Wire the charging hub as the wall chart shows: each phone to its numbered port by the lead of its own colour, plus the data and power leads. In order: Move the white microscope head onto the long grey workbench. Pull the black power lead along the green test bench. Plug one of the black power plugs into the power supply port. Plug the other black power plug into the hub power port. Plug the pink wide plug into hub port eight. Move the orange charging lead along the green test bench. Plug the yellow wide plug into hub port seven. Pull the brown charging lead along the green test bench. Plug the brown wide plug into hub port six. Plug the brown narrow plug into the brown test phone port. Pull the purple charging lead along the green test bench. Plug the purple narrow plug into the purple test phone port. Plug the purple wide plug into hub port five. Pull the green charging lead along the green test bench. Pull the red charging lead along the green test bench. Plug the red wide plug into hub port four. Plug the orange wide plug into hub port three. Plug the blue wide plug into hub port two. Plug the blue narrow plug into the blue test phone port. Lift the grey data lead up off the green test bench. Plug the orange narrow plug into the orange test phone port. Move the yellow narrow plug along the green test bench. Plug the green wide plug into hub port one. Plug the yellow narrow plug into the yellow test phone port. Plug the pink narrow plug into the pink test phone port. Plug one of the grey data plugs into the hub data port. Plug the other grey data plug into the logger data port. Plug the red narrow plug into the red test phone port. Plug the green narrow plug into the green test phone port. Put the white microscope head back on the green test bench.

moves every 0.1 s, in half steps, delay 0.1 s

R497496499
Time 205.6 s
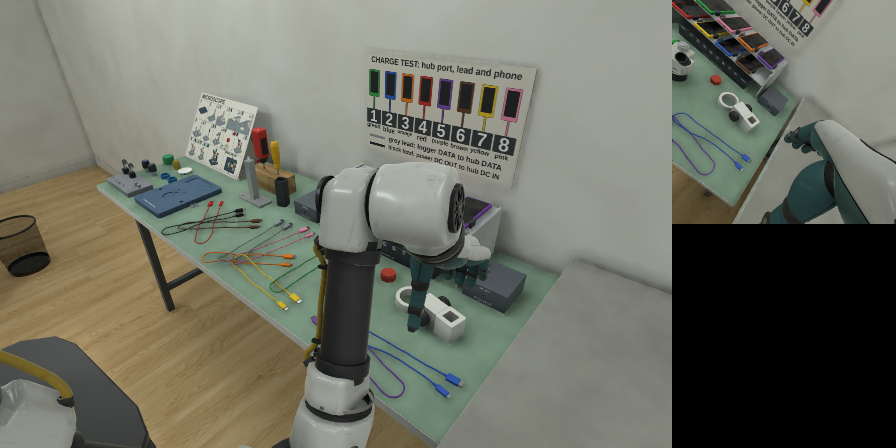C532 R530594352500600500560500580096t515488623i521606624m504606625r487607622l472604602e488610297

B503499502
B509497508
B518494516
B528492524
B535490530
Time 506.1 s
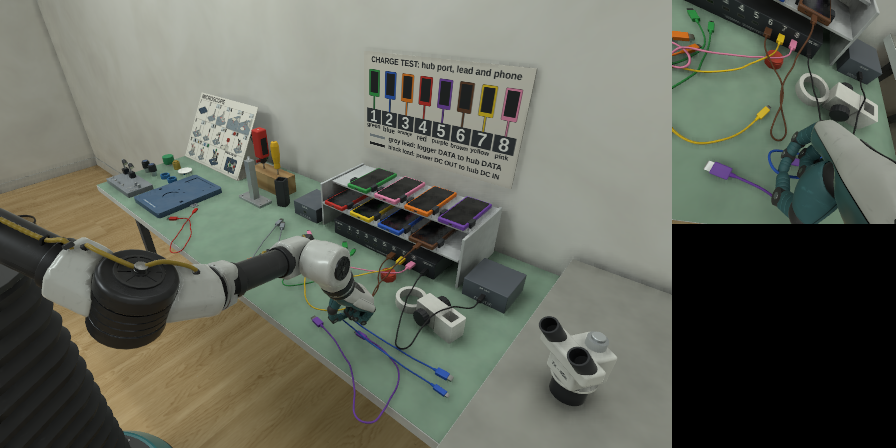C532 R497660408470595498582527551000t518539607i520551608m507544564r490541557l478541552e432583346

R496450493482508524500t502512493r500501499
R494468494490504514500r500502499
R493486497496500505500
Rt501510494i502490493
Rt501507496i501493495
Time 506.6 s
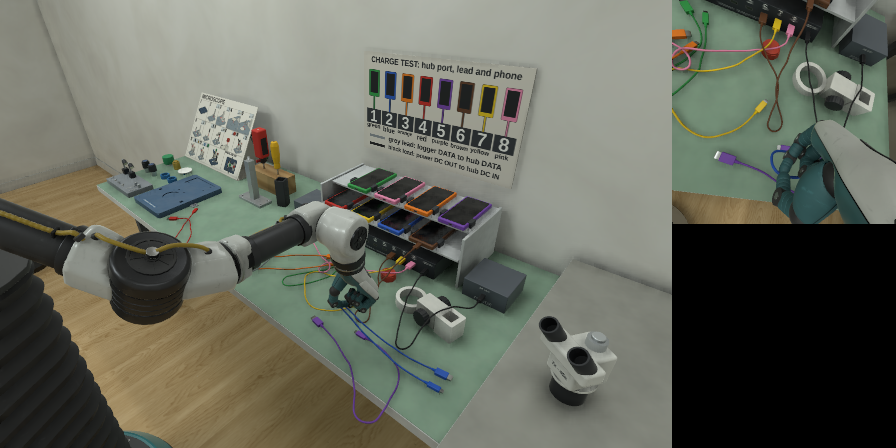C532 R496650406455588489578545543000t517539607i519551608m507545563r490543556l478542551e433583354

Rt501506497i501494496
hold
hold
hold
hold
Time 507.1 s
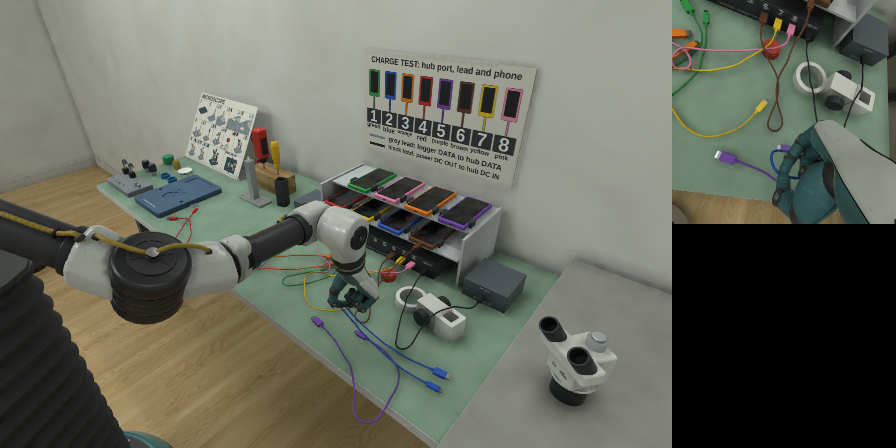C532 R496650406455588489578546543000t517538607i519551608m507545563r490543556l478542551e433583354

hold
hold
R503480493498504501500
R510462486498510504500
R516448480497512507500
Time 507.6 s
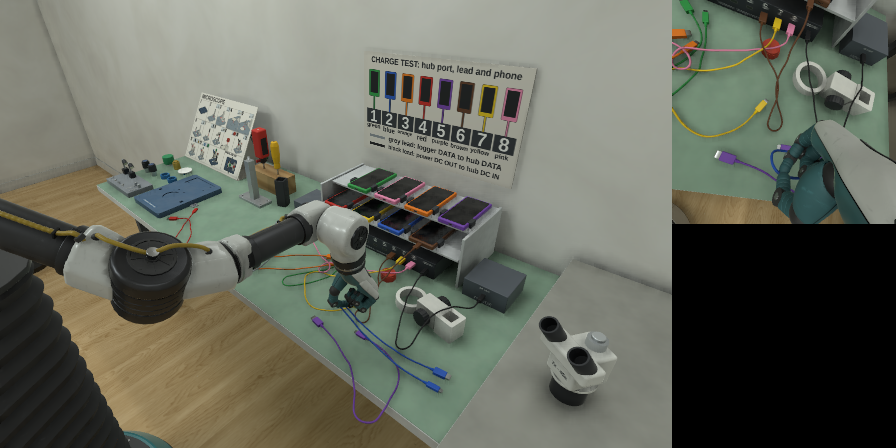C532 R497649406454588489578546542000t517538607i519551608m507545563r490543556l478542551e434583354

R517442479496514508500
R519438478496516508500
R519438475497516509500
R519438475497516509500
R516438477497516507500
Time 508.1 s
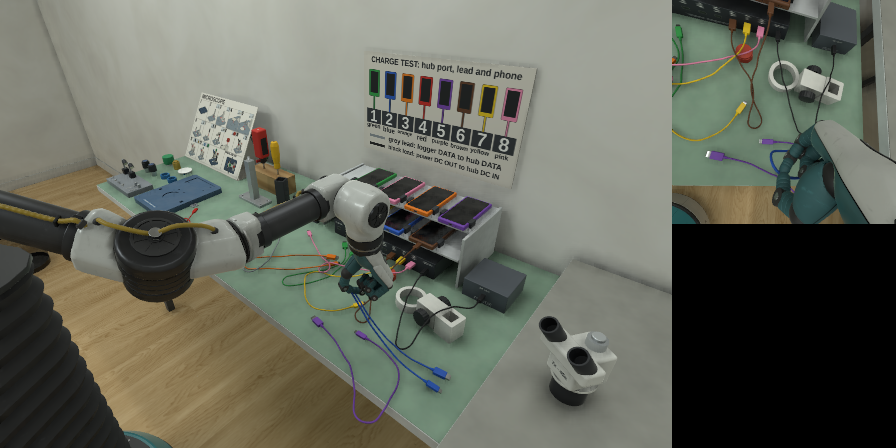C532 R503635400447584493580553530000t517538607i519551608m507545563r490543556l478542551e437576358

R516438477498514504500t501507496
R518436476498512501500t501506496
R517438479501512497500t501507496
R517438479500510493500t501508496i501493495
R517438479501510490500t501506497i501494496
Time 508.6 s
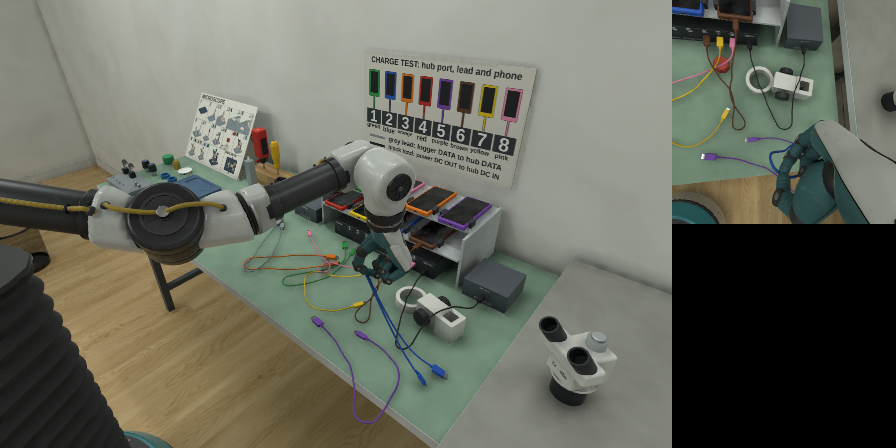C532 R509619395444583500581555519000t517538607i519551608m507545563r490543556l478542551e439570367

R518438481501510490500
R519438482501508487500
R516436487501506487500t501507496
R513434487497502485500t501506496
R511434491494500484500
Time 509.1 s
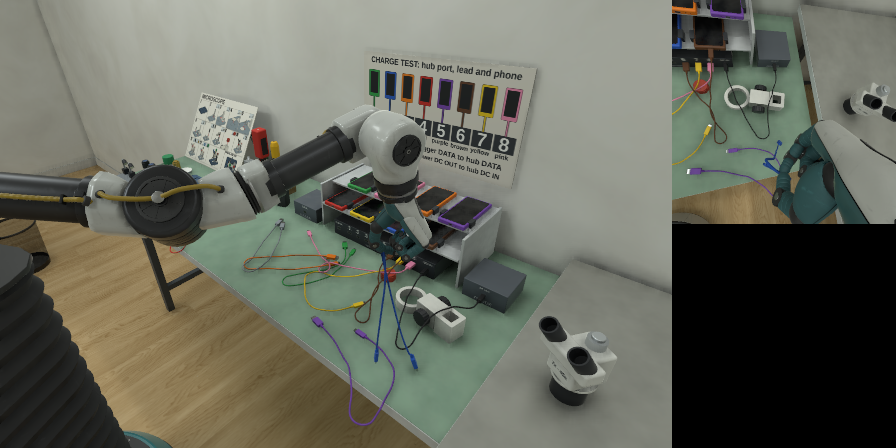C532 R517603391452588505588547512000t517538607i519551608m507545563r490543556l478542551e440563367

R508434494493498483500t501506497
R506436498491496482500t501507497
R503444498491496482500t501506497
R500458500494498487500t501507496
R496474498496500493500t501506497
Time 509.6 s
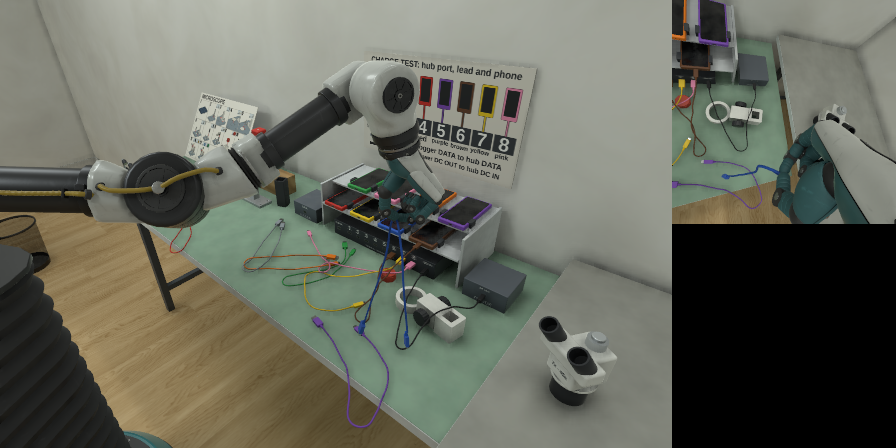C532 R522587390467594498594533511000t517538607i519551608m507545563r490543556l478542551e441560369

hold
R494498499
hold
hold
hold
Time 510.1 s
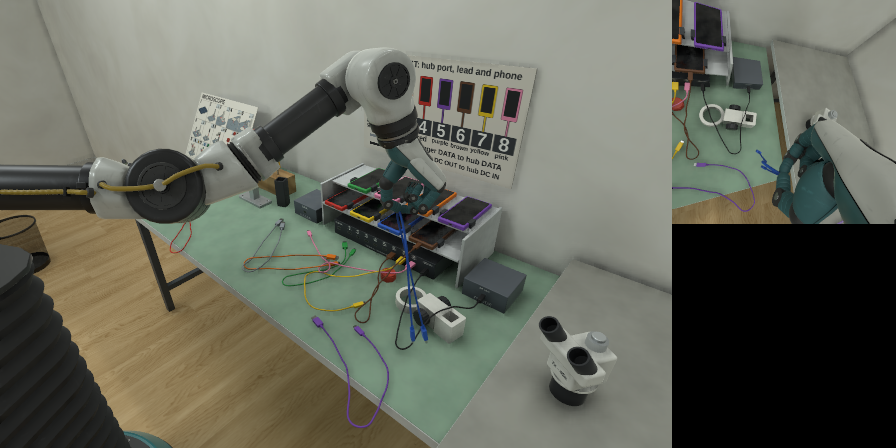C532 R523584389469595496594531511000t517538607i519551608m507545563r490543556l478542551e441559371

hold
R490498499
hold
R491498497
hold
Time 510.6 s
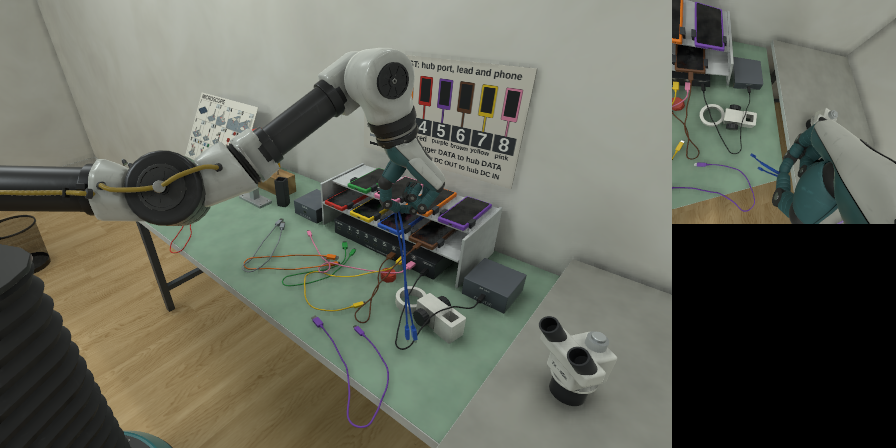C532 R522584390469595496594531511000t517538607i519551608m507545563r490543556l478542551e441559371

hold
hold
hold
hold
hold
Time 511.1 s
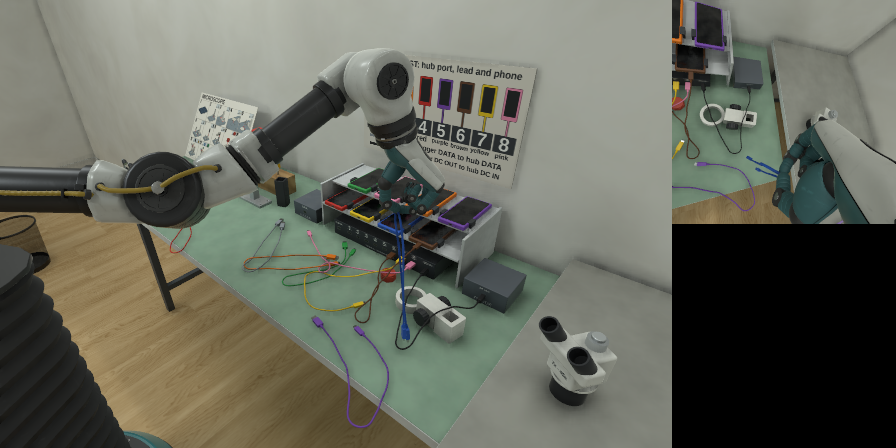C532 R522584389469595496594531511000t517538607i519551608m507545563r490543556l478542551e441559370

hold
hold
hold
hold
R489498505501502502500
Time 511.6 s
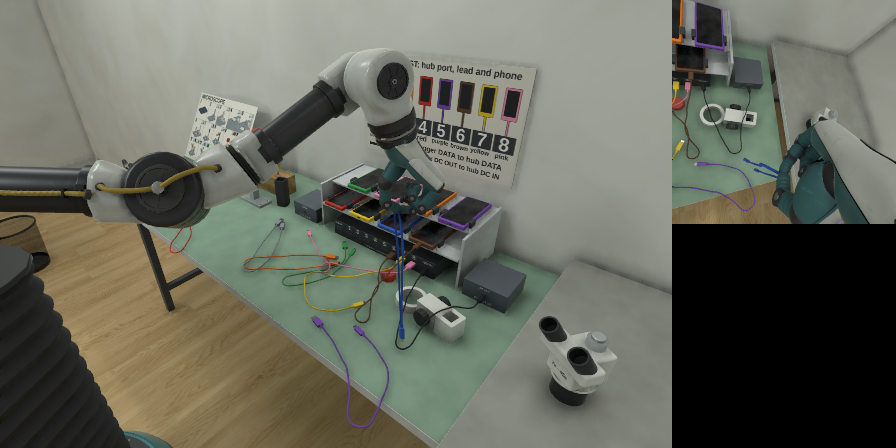C532 R522584389469595496594531511000t517538607i519551608m507545563r490543556l478542551e441559370

R482500512499504503500
R476502521498506504500
R472504526499506506500
R467504537502508503500
R461506543500508500500
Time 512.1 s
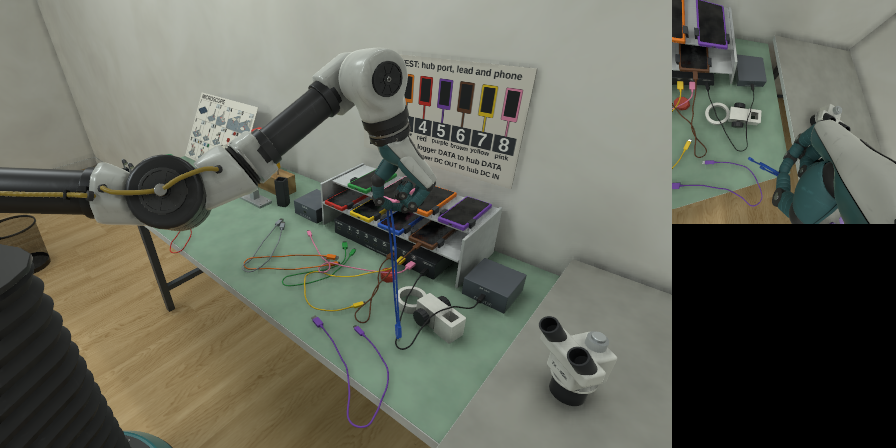C532 R519585394466594497594534507000t517538607i519551608m507545563r490543556l478542551e440561371

R456506549501508497500t501507496
R449508558501508494500t501508496i501493495
R442508568503506491500t501509495i502492494
R439508574505506489500t501510494i501491493
R437506578506504487500t501511494i501490493
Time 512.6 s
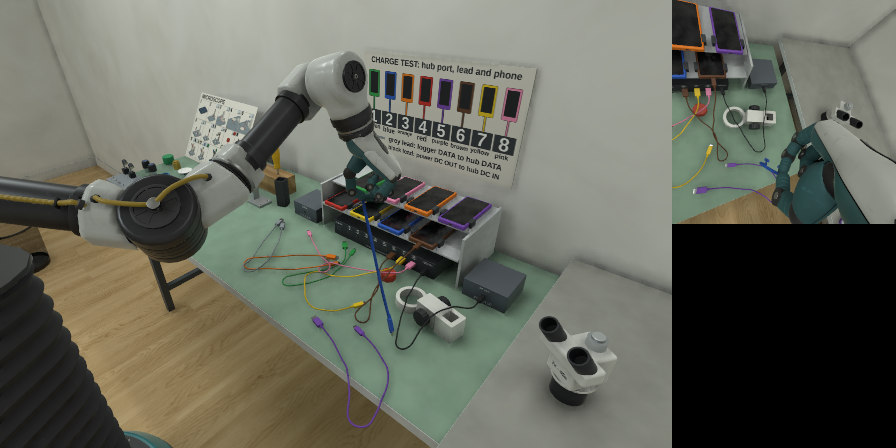C532 R508588409470596500596530501000t518539607i520551608m507545563r490543556l478542551e440566361

R436506581508502483500t502510494i502491494
R436504581510498479500t501506496i501494496
R438502580513496479500t501506497
R438500580514494481500
R439500579513492484500
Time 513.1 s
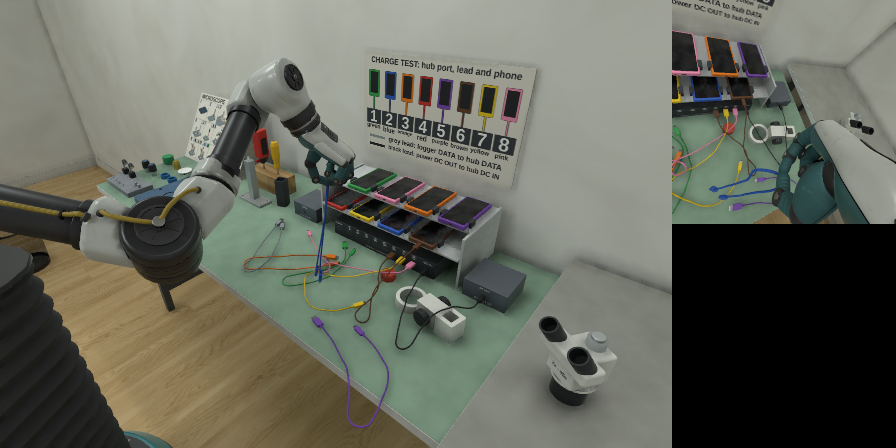C532 R492590431487599507599513502000t518538607i520551608m507545563r490543556l478542551e437576363

R438500580516492487500
R439498581518492491500t500507496i500493496
R441496580517492493500i500494496
R441498580515490497500
R441498580514490500500t500506497
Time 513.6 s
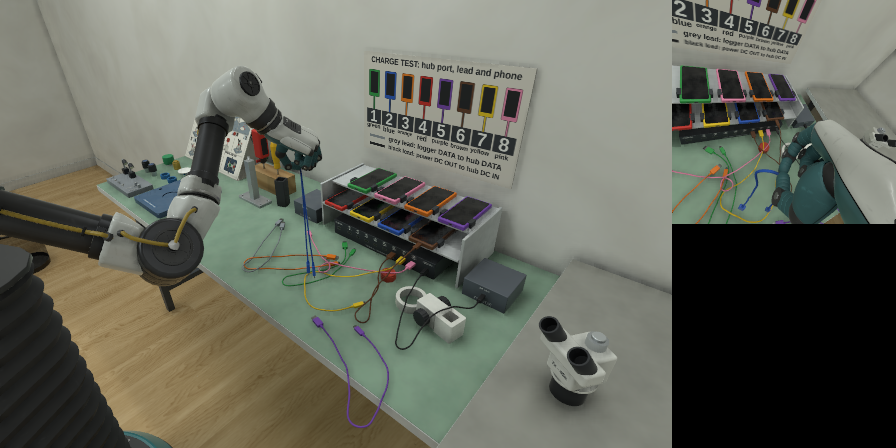C532 R476590453497598521600501510000t518538607i520551608m507545563r490543556l478542551e426593382

R441498580513492501500
R443498581513492501500
R444498583513490501500
R447498583510490501500
R448498585510492501500
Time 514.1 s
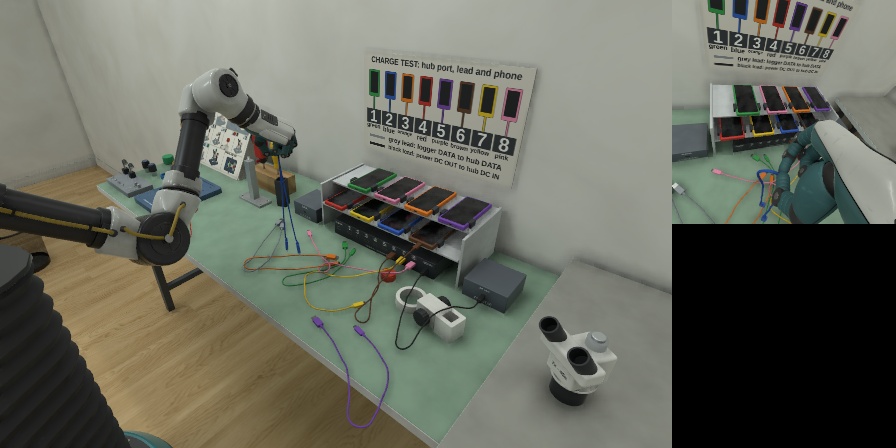C532 R461591476494594532598500518000t518538607i520551608m507545563r490543556l478542551e410600404

R451498585510492501500
R451498585511492502500
R454500586511492502500
R457502587511492502500
R461502589514490503500t500507496
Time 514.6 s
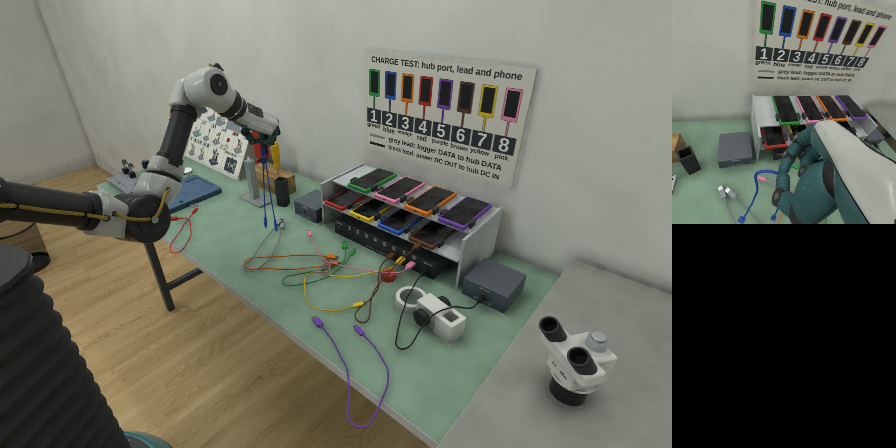C532 R448591500489591540597500526000t518538607i520551608m507545563r490543556l478542551e395597420

R462504588515490504500t501508495i501493495
R466508585515490504500t501509495i501492495
R467510584515490504500t501510494i501491494
R471514579518490505500t501511493i502490493
R475518574518490505500t501512493i502489493
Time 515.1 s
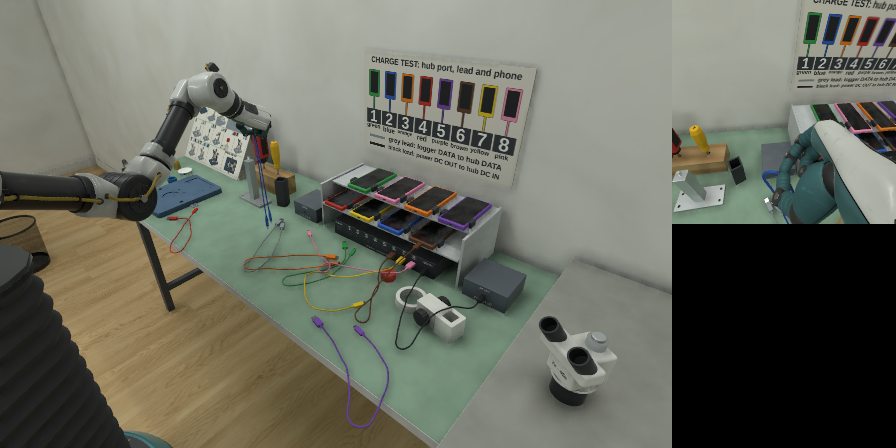C532 R439594524481585549594500535000t517538607i519551608m507545563r490543556l478542551e387590430

R477524563515492504500t501512493i501489492
R481526554513492506500
R484526544511494505500
R488524537509496503500
R489524527509496503500
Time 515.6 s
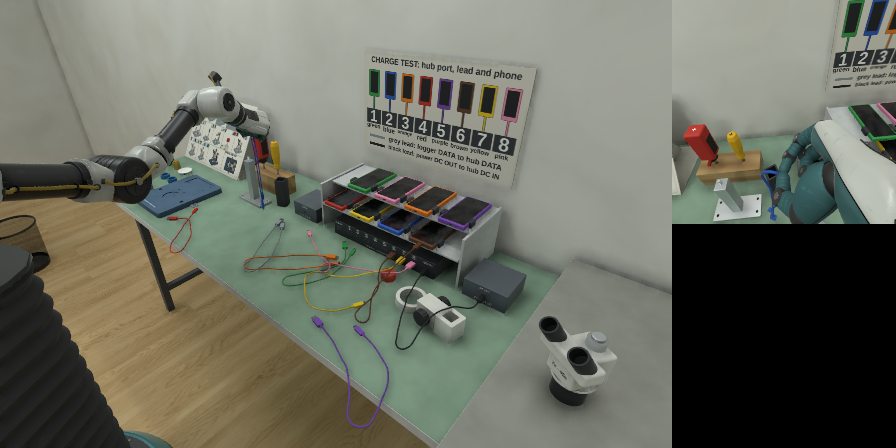C532 R433601542473578557590500543000t518538607i520550608m507545563r490543556l478542551e385583435

R492524517507496503500i502489492
R493520507t501511494i501491494
R494514502t501507496i501494496
R494512499
R496508498
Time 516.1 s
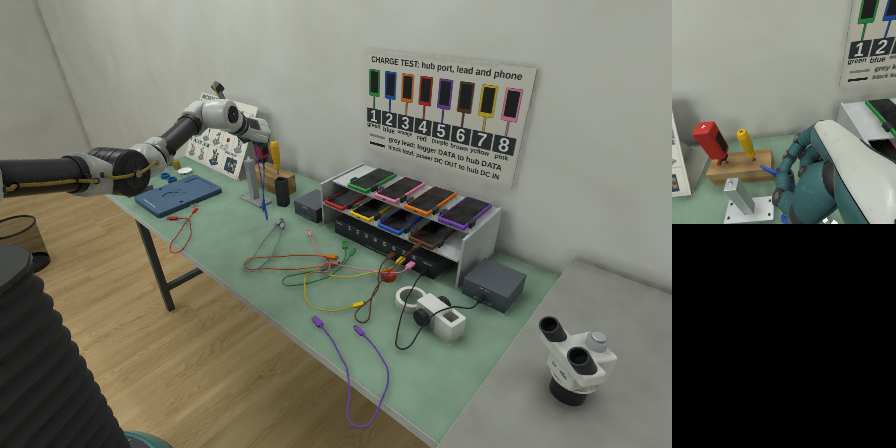C532 R431607547470575559589500545000t518538607i520551608m507545563r490543556l478542551e384581436

R496502498
hold
hold
hold
hold
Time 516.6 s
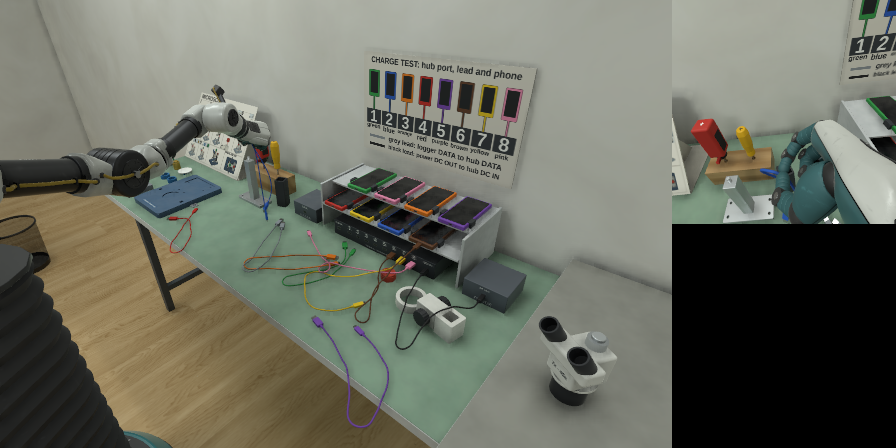C532 R431609547470575560589500545000t518538607i521551608m507545563r490543556l478542551e384581436

hold
R501494497
R502494496
hold
hold
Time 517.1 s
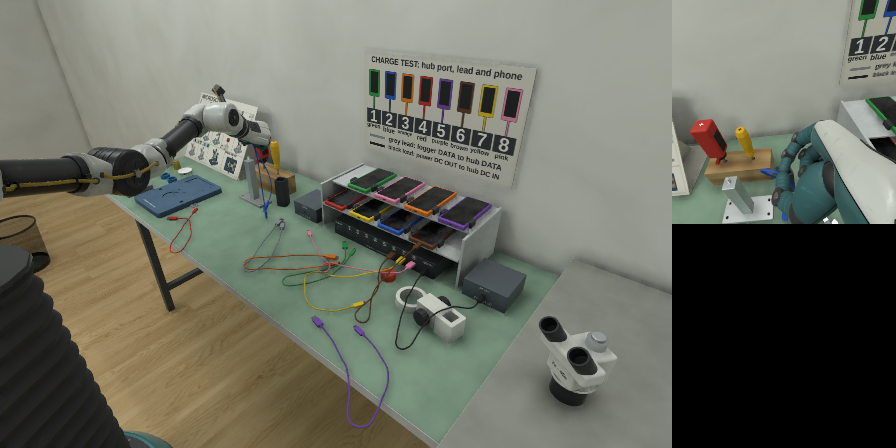C532 R431609547470575560589500545000t518538607i521551608m507545563r490543556l478542551e384580436

hold
hold
hold
hold
hold
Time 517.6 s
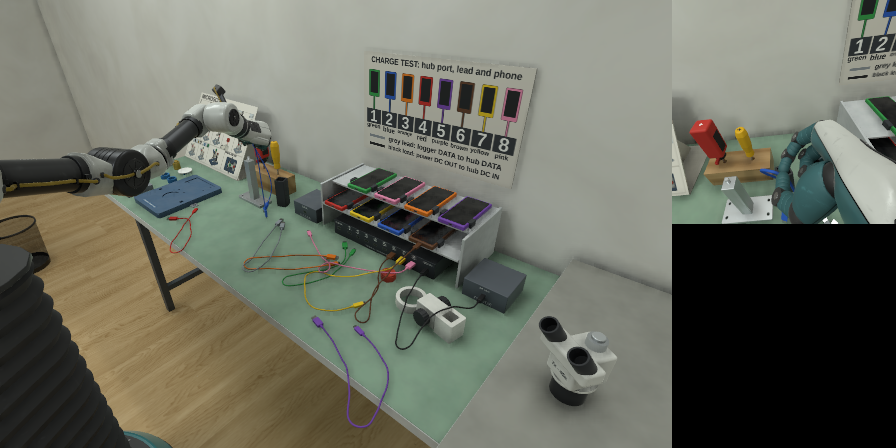C532 R431609547470575560589500545000t518538607i521551608m507545563r490543556l478542551e384581436

hold
hold
hold
R487488487495500496500
R475482476489500495500
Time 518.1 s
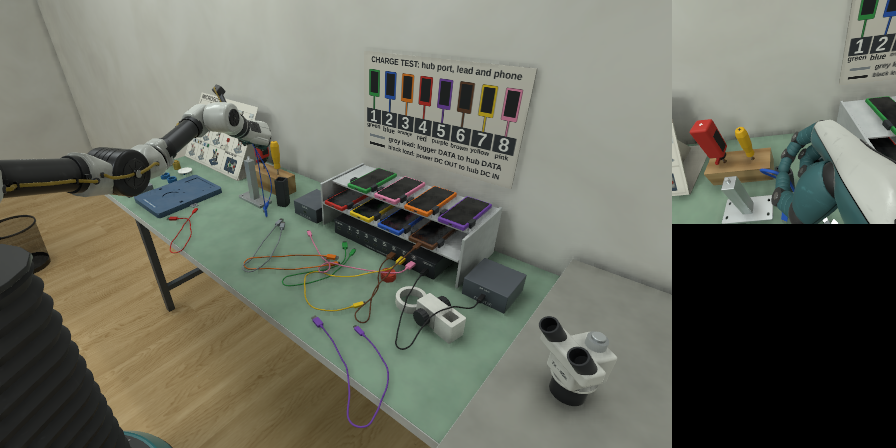C532 R431609547470575560589500545000t518538607i521551608m507545563r490543556l478542551e384581436

R466484467486500493500
R464488464486500493500t500508495i500493495
R466498463487500494500t500509495i500492495
R468510463488500493500t500510494i500491494
R471518464488498493500t501512493i500490493
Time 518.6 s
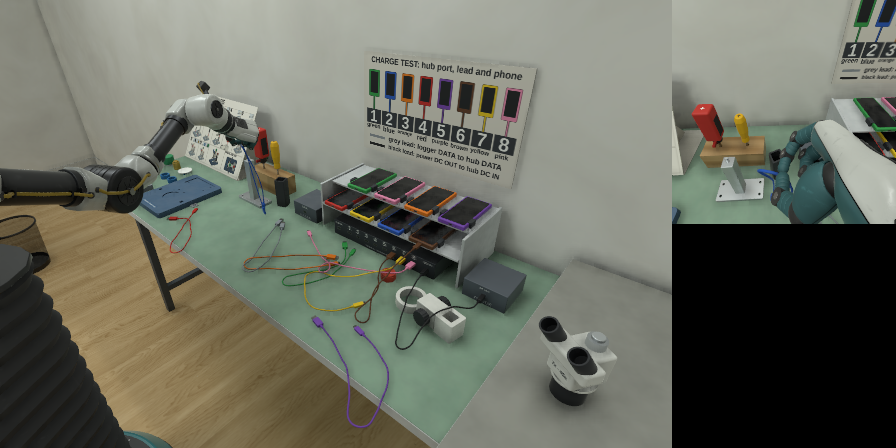C532 R424607539475582551589500545000t518538607i521550608m507545563r490543556l478542551e379590433

R472522466489498495500i501489492
R472522466491500497500
R472524466491500497500t501509495i501492495
R473528463490496499500t501506496i501495496
R473534460489494502500
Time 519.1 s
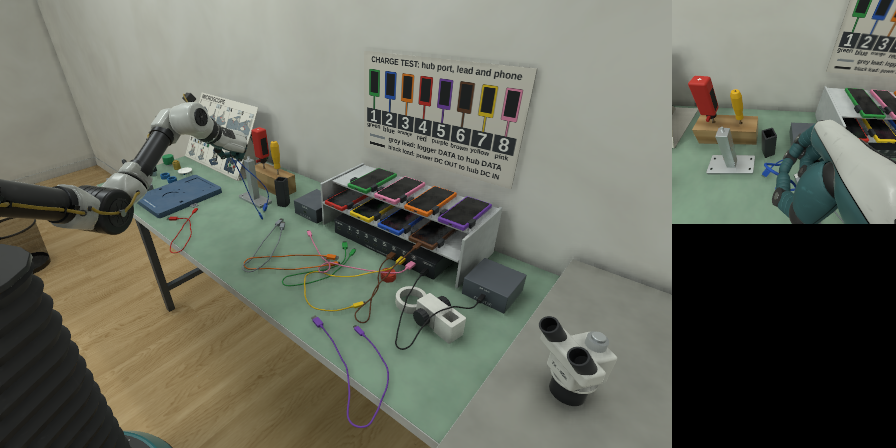C532 R417613529478588543589500545000t518538607i520550608m507545563r490543556l478542551e373599428

R473542456489494505500
R472546454487492506500
R471550452486492504500
R469550453486492504500
R472548454487490506500
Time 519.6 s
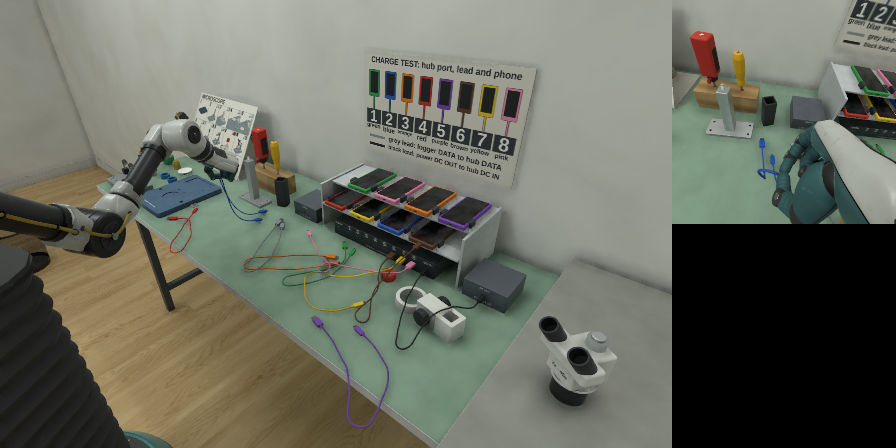C532 R410626517473591531586508550000t517538607i519551608m507545563r490543556l478542551e369608421

R473548456487490506500
R476552456490488507500
R474556457491486508500
R475558459491484508500
R476556461491484508500
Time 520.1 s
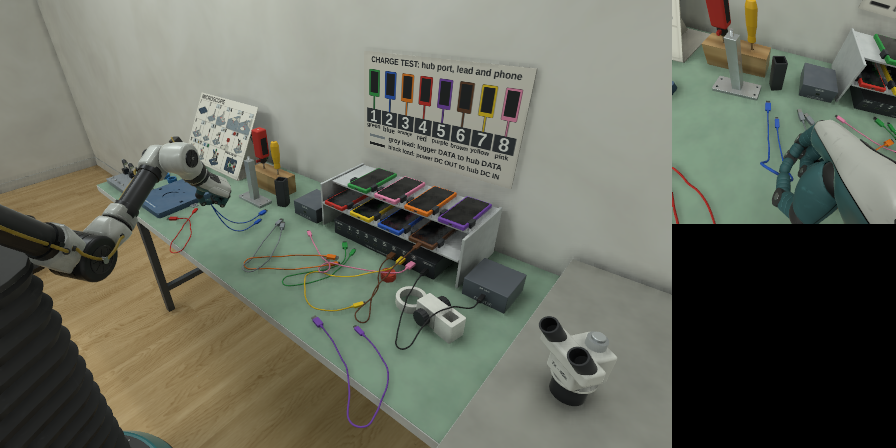C532 R403641504465592519580519557000t517538607i519551608m507545563r490543556l478542551e367616412

R476556461491486508500
R475556459491486508500
R476556461493484507500
R477554462493484507500
R478546464494486506500
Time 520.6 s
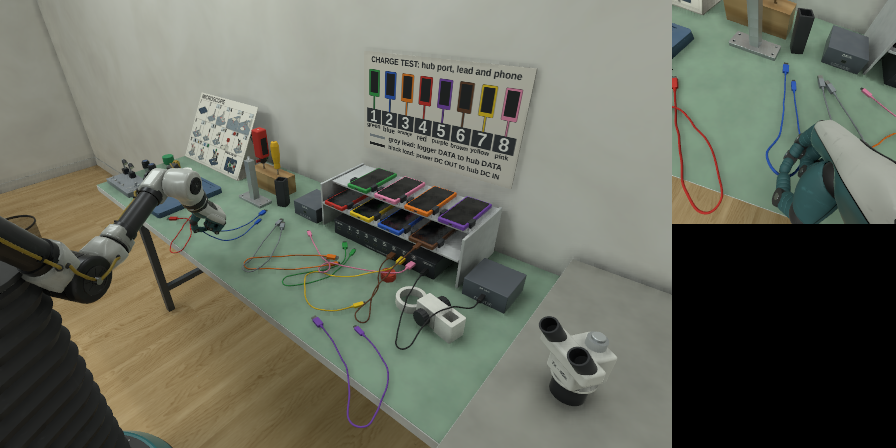C532 R396657493456590506569530566000t517538607i519551608m507545563r490543556l478542551e366622403

R480536470495486503500
R481532472498482501500
R481530472500482500500
R484526472500482500500
R486522476500484500500t501506497
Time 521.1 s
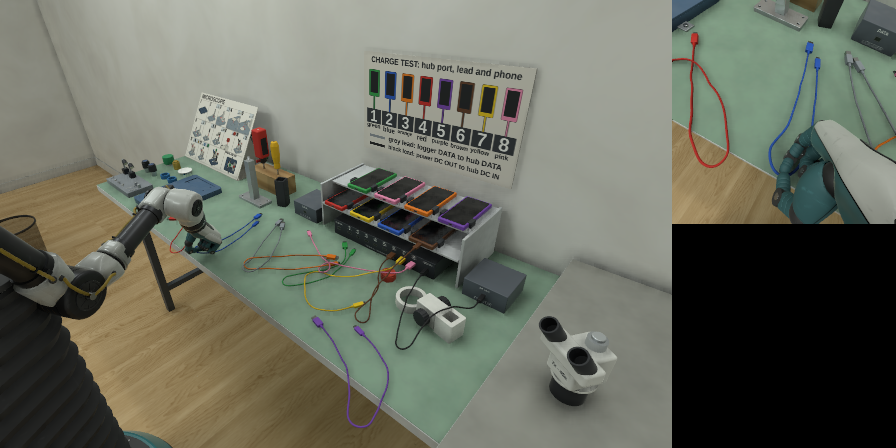C532 R391668485453588496557534575000t517538607i519551608m507545563r490543556l478542551e366625396

R490512485500490500500t500502498i500499498m500500502r500499502l500499501
Rt500495501i499509500m499499507r500499504l501499503
Rt500490500i498515500r500497507l501497506
Rt500489501m500499508r500498507l501498507
Rt500493500r500499505
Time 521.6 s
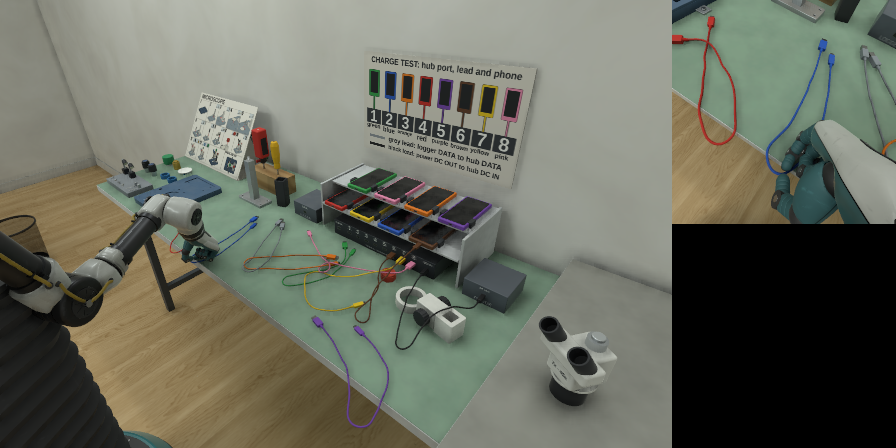C532 R390672481454588492551534579002t517534607i518559608m506544568r490541560l479540554e365626393

Rl500500502
Rm500500502r500500502l500500501
Rr500500501
hold
R499494498
R499480498
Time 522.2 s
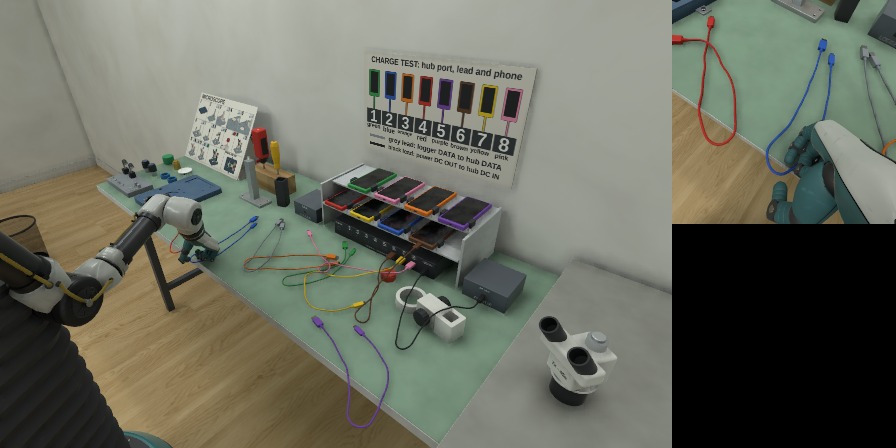C532 R390672481454588492551534579012t517527607i517566608m507543574r490540566l479539560e365626393

R501464497
R510450493504504495500
R521444488506508491500
R525444483505510489500
R525450483506510491500
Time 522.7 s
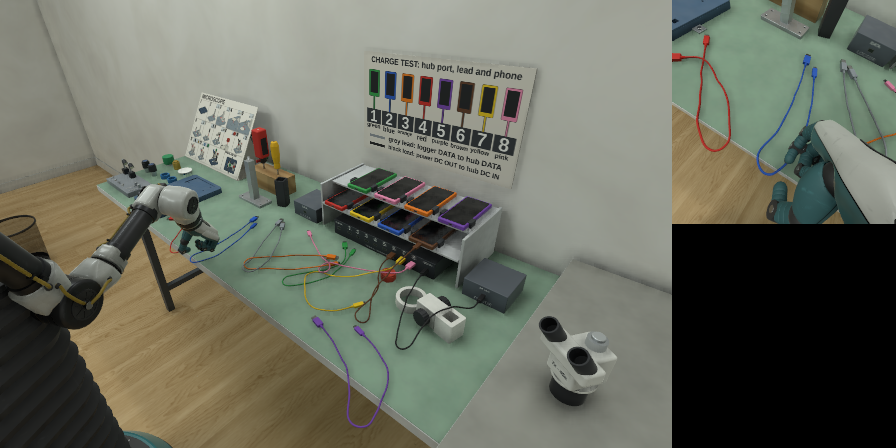C532 R393661480457590497556529578012t517527607i517566608m507543574r490540566l479539560e366626392

R515470490504506495500
hold
hold
hold
hold
hold
